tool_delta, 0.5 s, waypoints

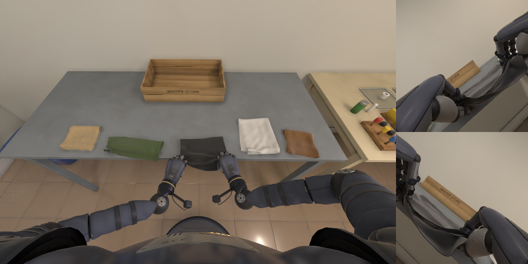R 98 686 325, -21 71 67, -21 -71 68, 0, tips 15 37 125, 19 52 126, 5 51 126, -12 47 122, -27 49 109. L -59 686 306, 23 72 65, -23 69 -68, 0, tips 15 -38 126, 22 -53 126, 3 -53 127, -13 -47 122, -28 -49 110. Base. Head 0 55. Camera 706, 0 82 57, 100 0 0

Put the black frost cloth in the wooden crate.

R500500500t503524490i501485494m499493496r500500500l500500500 L500494500501500500513t500507498i499490498m500490497r500487500l500486500 E500500
